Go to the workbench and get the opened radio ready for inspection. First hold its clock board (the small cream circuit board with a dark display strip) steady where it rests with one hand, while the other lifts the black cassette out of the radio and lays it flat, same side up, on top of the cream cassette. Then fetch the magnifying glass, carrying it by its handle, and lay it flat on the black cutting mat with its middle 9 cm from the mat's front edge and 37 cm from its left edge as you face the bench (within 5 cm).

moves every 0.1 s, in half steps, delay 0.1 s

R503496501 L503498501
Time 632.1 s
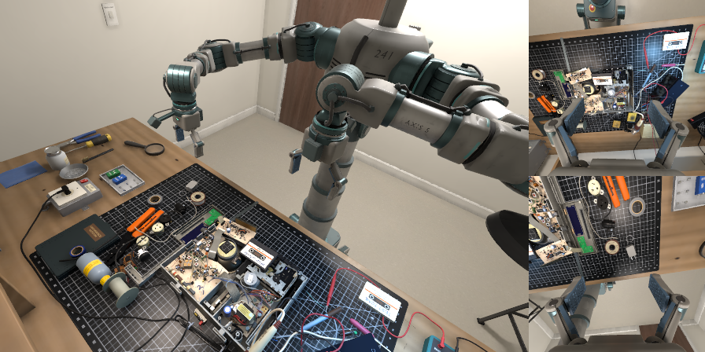C541 R450622418499600500430499572096e459576497 L534596356500600500570500428096e608549327

B500495505
B499483517
B498468532
B498454545
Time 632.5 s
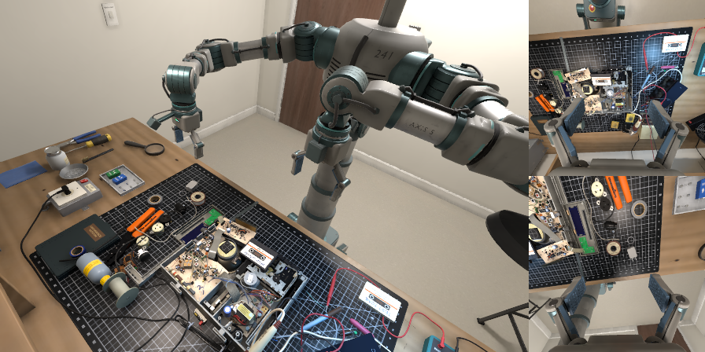C541 R450622415499600501428499569096e456576497 L536597356499600501572501431096e609549329

B498446553
B498444555
B498448551
B499459542
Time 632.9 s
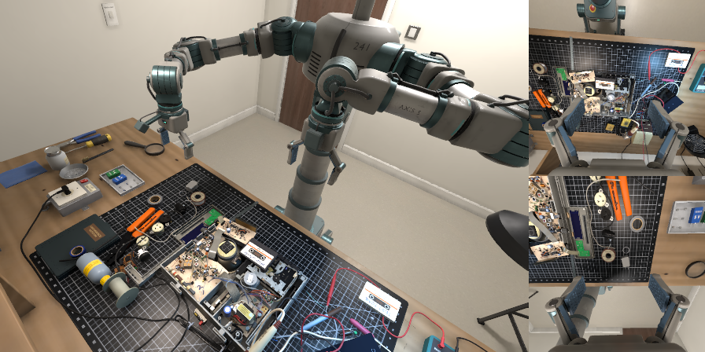C541 R440622413500600500418500558096e436576494 L534596368500600500582500443096e610549350

B499474528
B500491512
hold
hold
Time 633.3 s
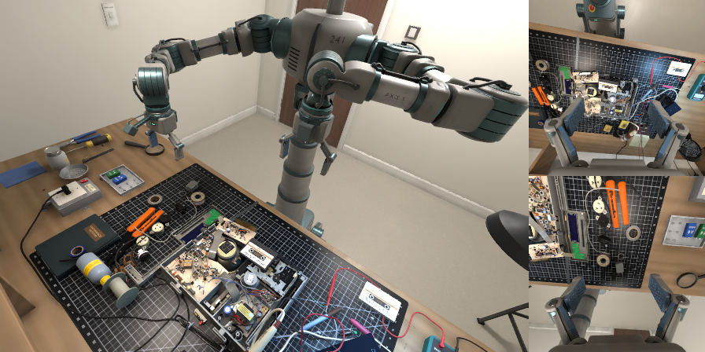C541 R435623411500600499414501552096e425576488 L531596373501600500586499448096e614550362

hold
hold
hold
L484494512
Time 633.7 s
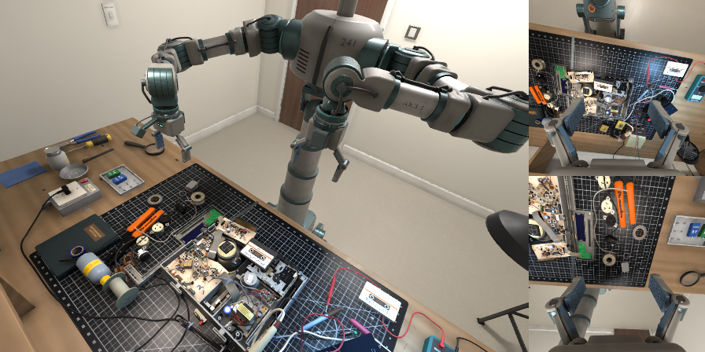C541 R440622408499600500414499552096e426576487 L537597369499600501586501449096e615550361

hold
hold
hold
R516500495497492499496 L501508497500508500500 B500500500
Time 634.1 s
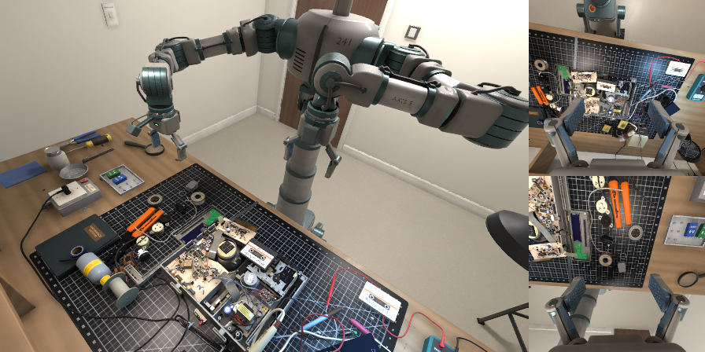C541 R436622410500600500414500552096e425576489 L533596371500600500586500448096e613549361

R527504490494482499491 L497520492502518499500
R536510487493474500500 L489532490503526498500
R542514483492468498496 L482540490503534498497
R547516480489464497500 L482544490503538498500
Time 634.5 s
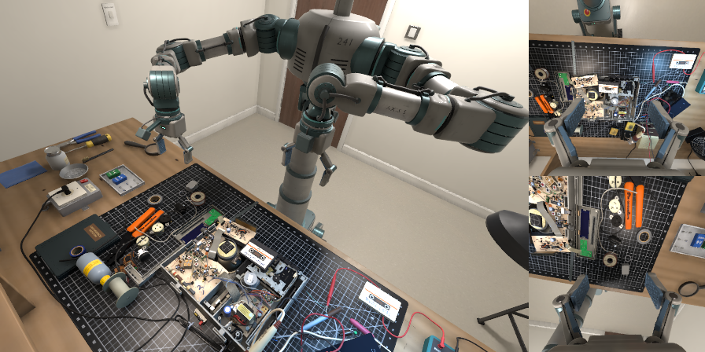C541 R442624407501600496408502539085e426577488 L531602370502600502577500436096e611551361

R547516480488464496496 L484544489503538498497
R548516482489464497500 L484544489503538498500
R548514482489462497496 L483544487502538499500
R548514482488462496500 L481544488502536499500
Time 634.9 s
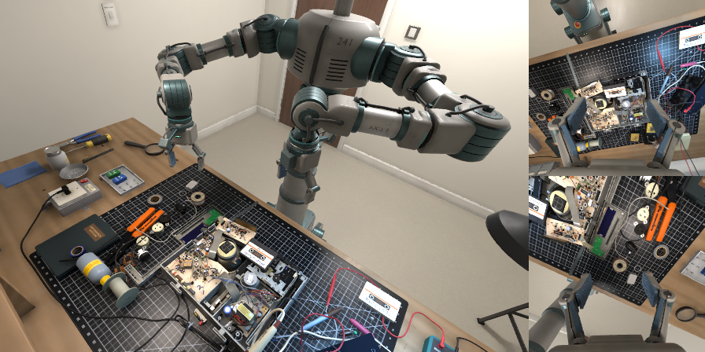C541 R452629403505599489401506512077e427580486 L527612367505600504555501417092e605557361

R548516482490464495496 L481544488503536498500
R548516482489464497500 L482546490503538498500e464516503
R547514480489464497496 L482544490502538499497
R548514482489464497500 L483544487502538499500
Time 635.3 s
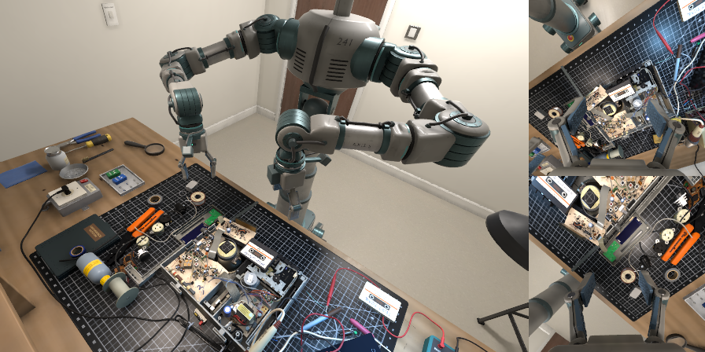C541 R462633399511598483402509483068e429584483 L522623364508600505530502405092e599561362

R549516484488464496496 L483544487502538499500
R548516482488462496500 L483544487502538499500
R548514482489462497496e512508478 L482544490503538498500
R548514482489464497500 L481544488502538496500
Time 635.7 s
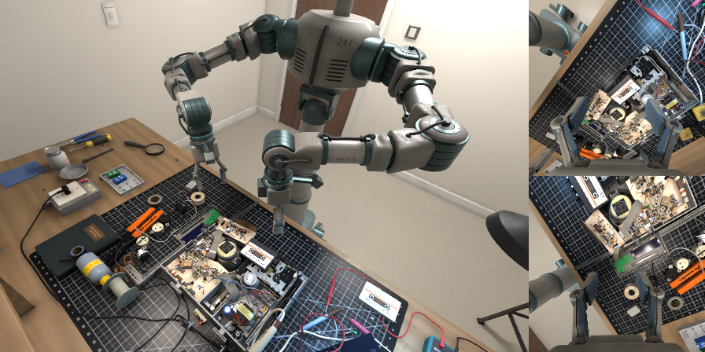C541 R472637395519596480411509456059e431587480 L518633361511599504502504400089e593566363

R548516482489464497496 L481544488501536497497
R546516483491464496500 L482544490502536499500
R546516483490464495496 L484544489502538499500
R544520484488464496500 L484546489503538498500
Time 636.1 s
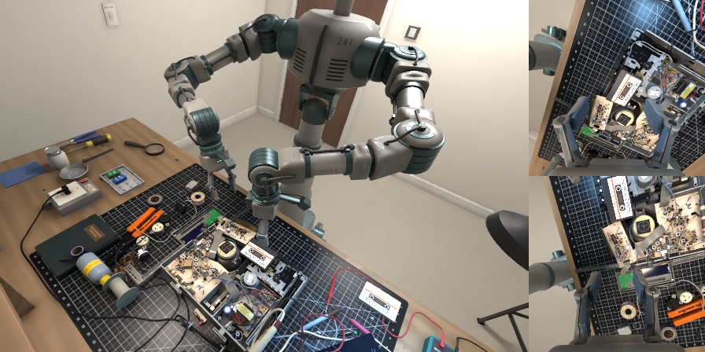C541 R481641390527594479426507433050e435589475 L514643358514599503474507404086e585570365

R543526485489464497496 L485548491503536498500
R533534489489468497500 L491548494502534499500
R525540491491472496496 L496546498500530500497
R518540496493478497500 L500540500500524500497
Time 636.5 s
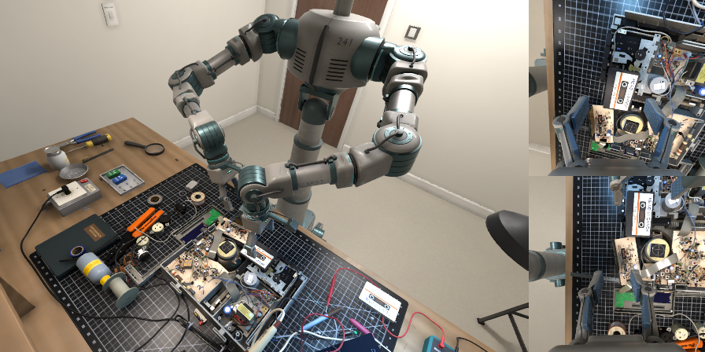C541 R489648387535592480446502416042e439594472 L511654356517599501450510414086e578576369

R512532497494484499500 L503532501500518500500e485514510
R507518500496490500500 L501518502e485506507
R504506500 L501504502500502500500
R503498501
